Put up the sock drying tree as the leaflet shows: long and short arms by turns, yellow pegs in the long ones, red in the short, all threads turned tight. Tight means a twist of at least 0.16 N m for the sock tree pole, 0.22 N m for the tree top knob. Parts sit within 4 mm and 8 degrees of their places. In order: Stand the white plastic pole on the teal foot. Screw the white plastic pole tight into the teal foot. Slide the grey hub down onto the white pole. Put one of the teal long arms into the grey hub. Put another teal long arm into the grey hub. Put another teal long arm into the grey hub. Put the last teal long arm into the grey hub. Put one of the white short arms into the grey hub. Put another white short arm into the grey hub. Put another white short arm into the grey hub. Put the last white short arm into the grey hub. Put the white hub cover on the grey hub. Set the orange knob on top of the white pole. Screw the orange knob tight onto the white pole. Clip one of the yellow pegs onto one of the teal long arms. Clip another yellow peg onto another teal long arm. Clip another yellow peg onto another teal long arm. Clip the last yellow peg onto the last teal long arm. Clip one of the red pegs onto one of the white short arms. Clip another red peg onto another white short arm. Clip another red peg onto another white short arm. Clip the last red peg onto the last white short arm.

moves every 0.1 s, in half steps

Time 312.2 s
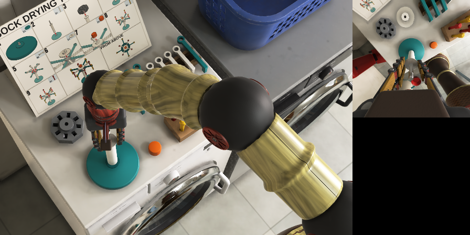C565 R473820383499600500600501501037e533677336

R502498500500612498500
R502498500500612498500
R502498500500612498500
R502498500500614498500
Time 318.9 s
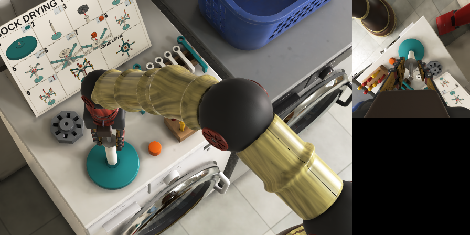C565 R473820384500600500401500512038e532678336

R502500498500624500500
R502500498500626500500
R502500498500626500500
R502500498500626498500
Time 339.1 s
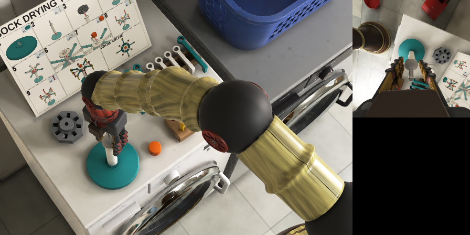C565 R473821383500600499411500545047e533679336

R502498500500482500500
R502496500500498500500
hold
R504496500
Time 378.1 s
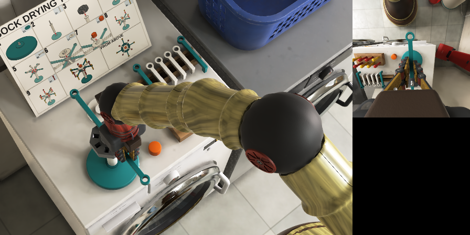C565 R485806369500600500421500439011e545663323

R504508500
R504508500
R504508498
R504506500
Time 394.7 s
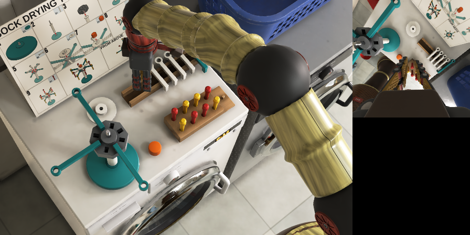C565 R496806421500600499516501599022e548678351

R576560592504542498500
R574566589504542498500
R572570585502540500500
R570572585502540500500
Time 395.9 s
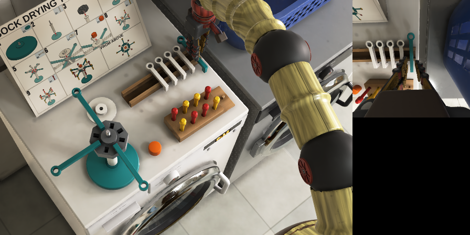C565 R534848469500600499579501561022e563721385

hold
R498498496502500500500
hold
hold
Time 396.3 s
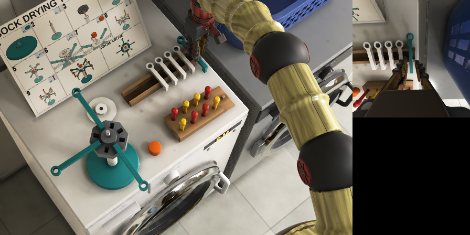C565 R534849469500600500579500561022e562722385

hold
hold
R498496496
R496496494
hold
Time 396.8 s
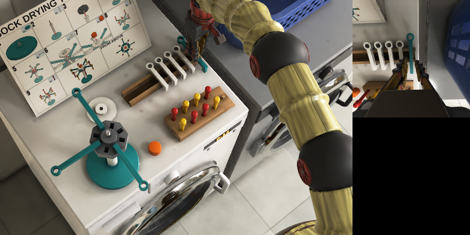C565 R534849469500600500579500561022e562722385

hold
hold
R502510496
R502526496
R502530496
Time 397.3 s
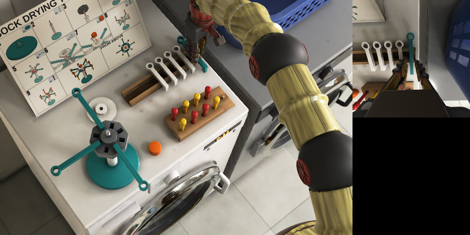C565 R534852469500600500579500561022e562724386

R500520498
hold
R500500494
hold
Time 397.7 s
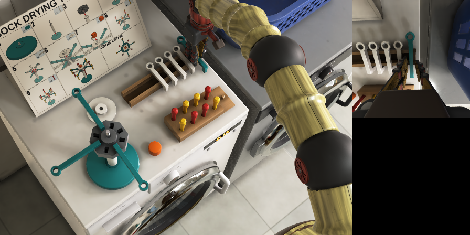C565 R534856469500600500579500561022e562727386

R500496496500500500478
hold
hold
hold
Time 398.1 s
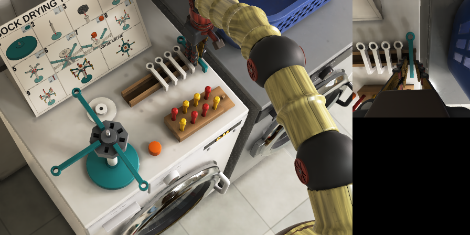C565 R534856469500600500579500561022e562727386

hold
hold
hold
hold
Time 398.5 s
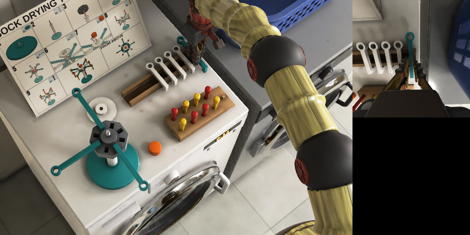C565 R534856469500600500579500561011e562727386

hold
hold
hold
hold
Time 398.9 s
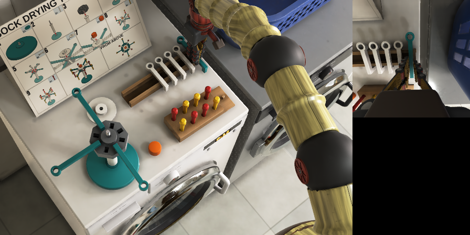C565 R534856469500600500579500561011e562727386

R500476496
R500454494500502500500
R495434488500508500500
R486428473500516500500
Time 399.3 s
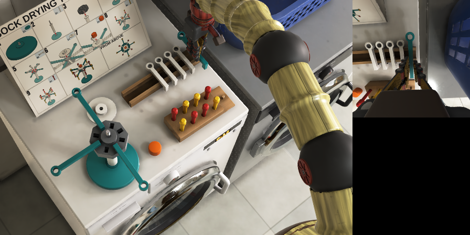C565 R533847468500600500582500558011e562720385

R471426452500528500500
R459426431500540500500
R452430414498550500500
R446432408498554500500
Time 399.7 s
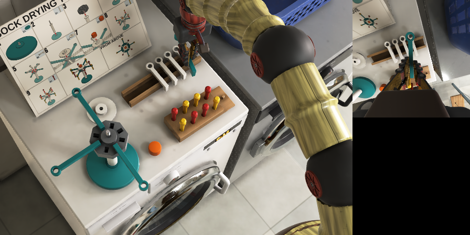C565 R526834456500600501593500536011e559703376

R445436406498558500500
R445436406498558500500
R445436406498558500500
R443436404498558500500
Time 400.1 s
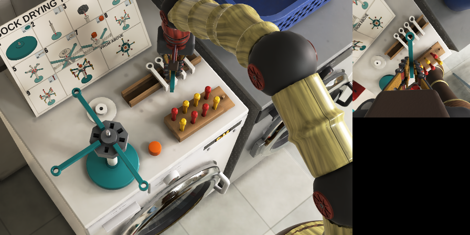C565 R513820434500600501599500490011e554687362

R443438404498560500500
R443438404498560500500
R443438404498558500500
R443438404498558500500
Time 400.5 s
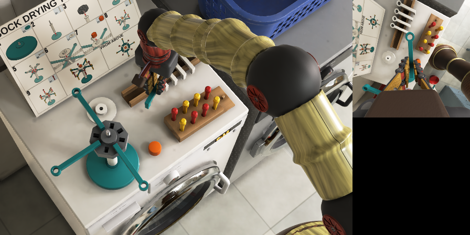C565 R501808414500600501586501450011e551675348

R443446402498560500500
R445456406498558502500
R453482422498548502500
R468504446498534500500
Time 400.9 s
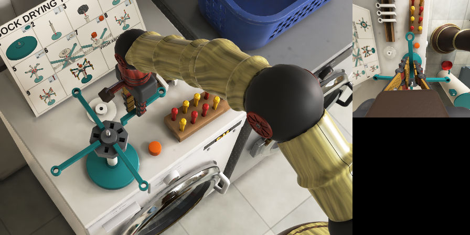C565 R490801396500600501562501421011e548667336

R484518471498518500500
R495518490
R502510498500502502500
hold
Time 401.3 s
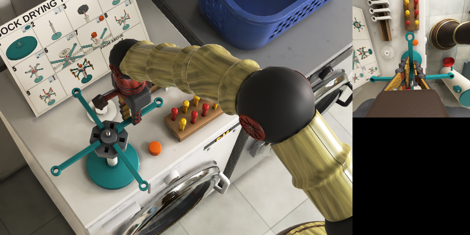C565 R488805394500600500557500418011e546669336

hold
R502494500500500500500
R502496500
hold
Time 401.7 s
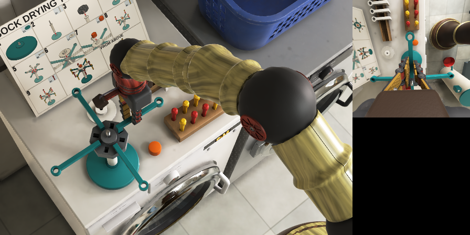C565 R488805394500600500557500418011e546669336

R502502502
R502504502
R502506502
R502506500
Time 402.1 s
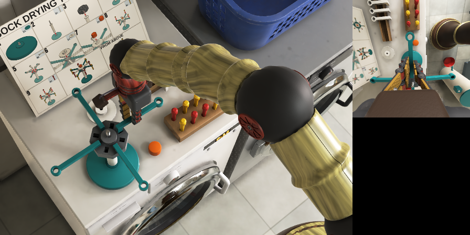C565 R488806395500600500557500418011e545669336

R504508498
R504508498
R502506498
R502506498
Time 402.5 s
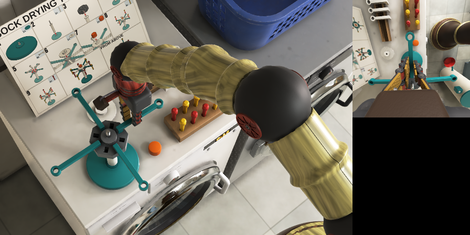C565 R488808395500600500557500418011e545670337

R502506498
R502508498
R502506500
R502506498
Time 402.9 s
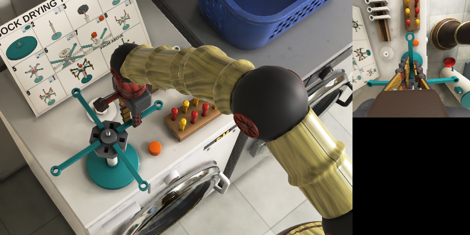C565 R488810395500600500557500418011e544672338

hold
hold
hold
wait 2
R504498500
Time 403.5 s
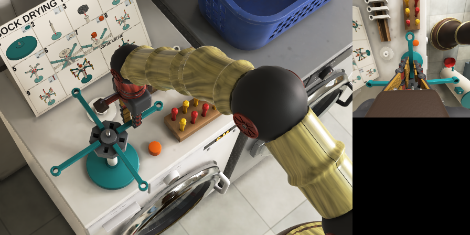C565 R488811394500600500557500418011e544672338

R504498502
hold
hold
hold
R504496498500500500511
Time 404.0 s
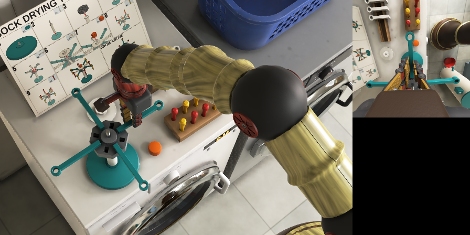C565 R489811395500600500557500418011e544672338

hold
hold
hold
hold
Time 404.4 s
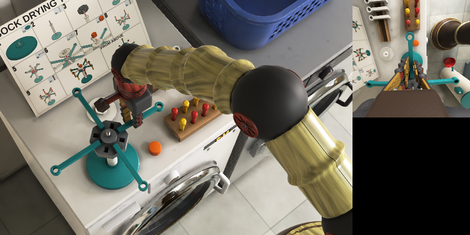C565 R489811395500600500557500418017e544672338

hold
hold
hold
R502488500
R502470500
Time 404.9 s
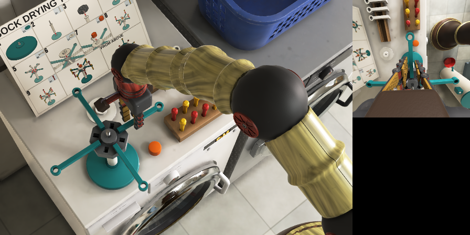C565 R489811395500600500557500418022e544672338

R507458515500488500500
R513462537500468500500
R521482570498444500500
R529506596498422500500
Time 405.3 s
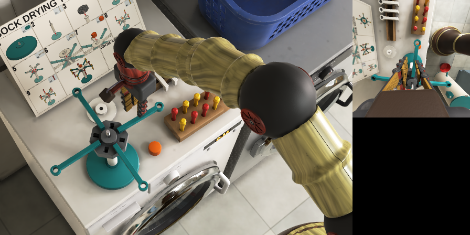C565 R491804402500600500574500433022e546671340

R532528611500412500500
R533546607500414500500
R531562596500418500500
R530572588502424502500
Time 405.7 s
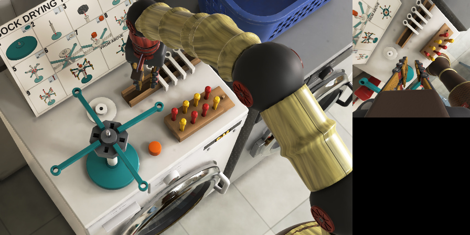C565 R497813425501600499599499487022e546683355

R526582580502430502500
R523588576504434502500
R521592572504438500500
R521592568504442500500
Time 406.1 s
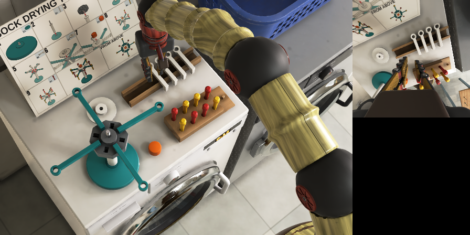C565 R502832442500600499594500535022e546701369

R516584553502452502500
R513566539502464502500
R508544523504476500500
R503526510504488500500
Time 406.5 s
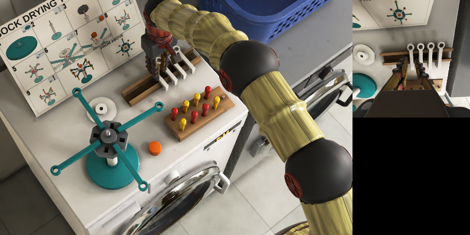C565 R505847452500600499580501560022e546717376

R500512502
hold
R500498496502500500500
hold
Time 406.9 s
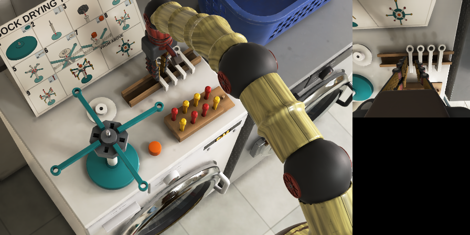C565 R505849452500600500579500561022e546718377

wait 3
R500496496
hold
hold
R498512496
R498528496
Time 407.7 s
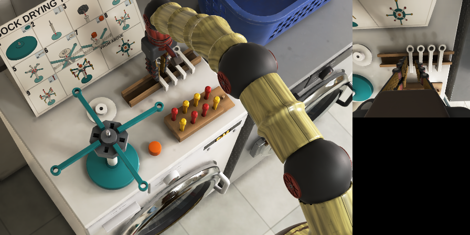C565 R504850452500600500579500561022e546719377

R500532494
R500520498
hold
hold
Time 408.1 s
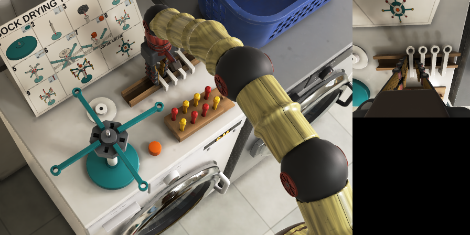C565 R504856452500600500579500561022e545723377

R500494498
R500496496500500500478
hold
R500496498
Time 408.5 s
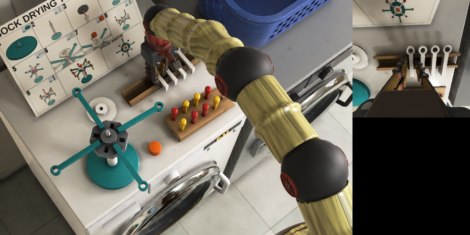C565 R504856452500600500579500561022e545723377

hold
hold
hold
hold
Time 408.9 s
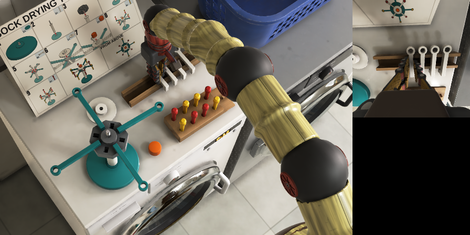C565 R504856452500600500579500561012e545723377

hold
hold
hold
hold
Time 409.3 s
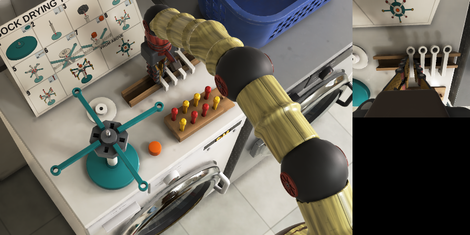C565 R504856452500600500579500561011e545723377

hold
R500476496
R500452496
R493430489502498500500
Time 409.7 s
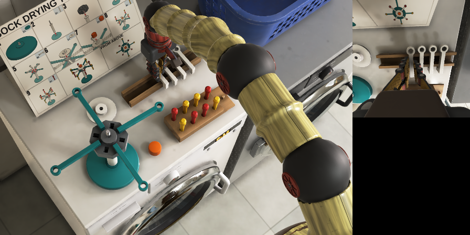C565 R504850452500600500579500561011e546720377

R486422477500494500500
R473414460500488500500
R462410447498484500500
R455410435498480498500
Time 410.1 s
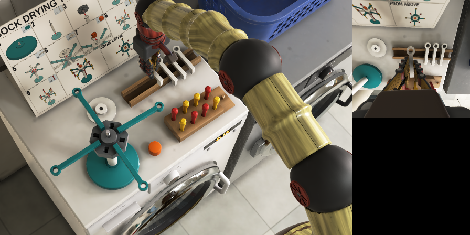C565 R498833443499600501573500568011e545705370

R449410428498478498500
R445412426498476500500
R443414424498474500500
R442418420498474500500
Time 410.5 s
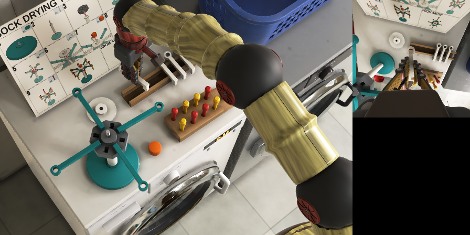C565 R488817430500600501562499578011e541690359

R440424416498474500500
R436432413498472500500
R434440409498470500500
R430452407498470500500
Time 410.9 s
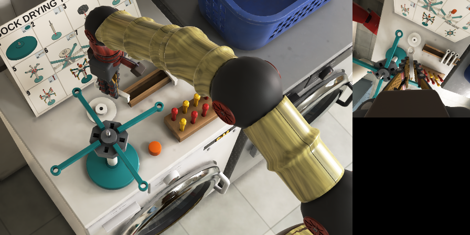C565 R473802410500600501543499590011e538680346

R429462403498468500500
R429476403498468500500
R432490407498470500500
R449512428498476500500
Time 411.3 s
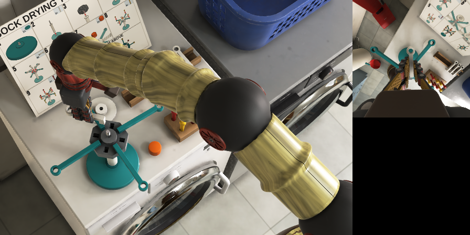C565 R458799391500600500522499598011e532676336

R469528454498484502500
R487530479
R500520496500498502500
R504508500
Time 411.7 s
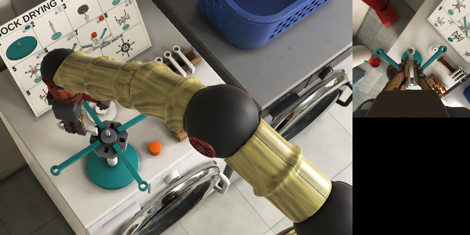C565 R455805387500600500517500599011e528679334

hold
hold
hold
hold
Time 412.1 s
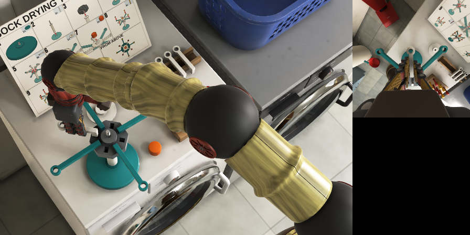C565 R455805386500600500517500599011e528679334

hold
R506498502
R508498505
hold
hold
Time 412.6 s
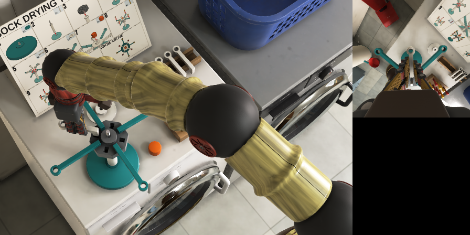C565 R455805387500600500517500599011e528679334

hold
R504498500
R504502500
R504506498
R504506498
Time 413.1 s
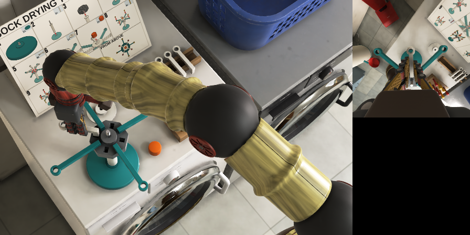C565 R455806387500600500517500599011e528680334

R504506500
R504506500
R504506500
R504496500
